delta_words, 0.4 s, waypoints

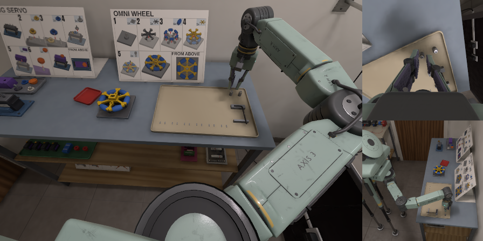R 231 427 535, 0 100 0, 88 0 -47, 18. Base. Camera 489, 0 79 62, 100 0 0

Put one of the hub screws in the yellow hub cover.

R left 1 down 22 away 1 cw 2 B500500500
